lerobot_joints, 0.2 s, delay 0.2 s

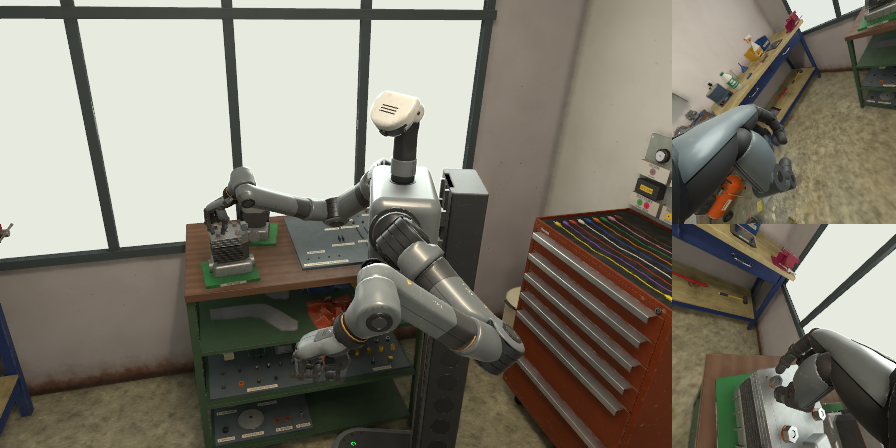R joints 31 37 -20 103 18 -91 49, 641 -274 191, 0 -2 -100, 94 -34 1, 8, tips 12 29 123, 25 61 125, 6 45 65, -14 42 57. L joints -47 37 78 138 98 -93 -20, 218 511 284, 0 0 -100, -98 19 0, 10, tips 18 -28 107, 26 -65 109, 6 -44 75, -13 -40 67. Torso joints 727. Camera 151 1247 957, 5 -90 -43, -100 -6 2
{"right_j1.pos": 30.5, "right_j2.pos": 36.9, "right_j3.pos": -20.3, "right_j4.pos": 103.0, "right_j5.pos": 18.4, "right_j6.pos": -91.2, "right_j7.pos": 48.6, "right_grip.pos": 8, "right_thumb_x.pos": 12.2, "right_thumb_y.pos": 28.6, "right_thumb_z.pos": 122.6, "right_index_x.pos": 24.8, "right_index_y.pos": 60.9, "right_index_z.pos": 124.6, "right_middle_x.pos": 5.6, "right_middle_y.pos": 44.5, "right_middle_z.pos": 64.8, "right_ring_x.pos": -13.5, "right_ring_y.pos": 42.5, "right_ring_z.pos": 57.1, "left_j1.pos": -47.4, "left_j2.pos": 36.6, "left_j3.pos": 77.6, "left_j4.pos": 138.4, "left_j5.pos": 98.4, "left_j6.pos": -92.7, "left_j7.pos": -19.9, "left_grip.pos": 11, "left_thumb_x.pos": 17.6, "left_thumb_y.pos": -27.8, "left_thumb_z.pos": 107.4, "left_index_x.pos": 25.6, "left_index_y.pos": -65.0, "left_index_z.pos": 109.0, "left_middle_x.pos": 5.6, "left_middle_y.pos": -43.8, "left_middle_z.pos": 74.6, "left_ring_x.pos": -13.1, "left_ring_y.pos": -40.3, "left_ring_z.pos": 66.7, "t1.pos": 727.3}

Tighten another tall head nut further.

{"right_j1.pos": 31.3, "right_j2.pos": 38.3, "right_j3.pos": -18.3, "right_j4.pos": 104.3, "right_j5.pos": 22.7, "right_j6.pos": -90.8, "right_j7.pos": 43.2, "right_grip.pos": 14, "right_thumb_x.pos": 16.3, "right_thumb_y.pos": 25.7, "right_thumb_z.pos": 123.3, "right_index_x.pos": 24.9, "right_index_y.pos": 66.6, "right_index_z.pos": 124.7, "right_middle_x.pos": 5.6, "right_middle_y.pos": 44.0, "right_middle_z.pos": 73.9, "right_ring_x.pos": -13.4, "right_ring_y.pos": 40.8, "right_ring_z.pos": 65.8, "left_j1.pos": -47.5, "left_j2.pos": 36.5, "left_j3.pos": 77.7, "left_j4.pos": 138.5, "left_j5.pos": 98.4, "left_j6.pos": -92.7, "left_j7.pos": -19.9, "left_grip.pos": 11, "left_thumb_x.pos": 17.6, "left_thumb_y.pos": -27.6, "left_thumb_z.pos": 107.5, "left_index_x.pos": 25.4, "left_index_y.pos": -65.1, "left_index_z.pos": 108.7, "left_middle_x.pos": 5.6, "left_middle_y.pos": -43.9, "left_middle_z.pos": 74.2, "left_ring_x.pos": -13.1, "left_ring_y.pos": -40.2, "left_ring_z.pos": 66.8, "t1.pos": 727.2}
